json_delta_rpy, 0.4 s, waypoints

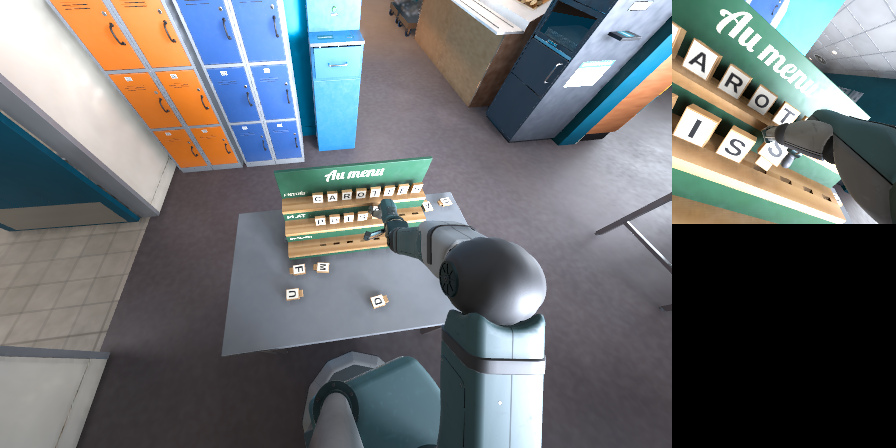R 283 632 140, 7 40 -91, 43 81 39, 0, tips 54 64 106, 20 42 64, 4 49 119. Base. Head 70 58. Camera -36 238 828, 18 50 -84, 94 -34 0

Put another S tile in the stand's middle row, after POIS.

{"arm": {"position": {"x": 8.1, "y": 9.8, "z": -11.8}, "rotation": {"roll": -2.0, "pitch": 1.1, "yaw": -0.5}, "thumb": {"thumb_x": -4.8, "thumb_y": 2.1, "thumb_z": -0.3}, "index": {"index_x": 0.0, "index_y": -0.1, "index_z": 0.0}, "middle": {"middle_x": 0.2, "middle_y": -0.1, "middle_z": -0.3}}, "head": {"pan": -0.1, "tilt": 0.0}}
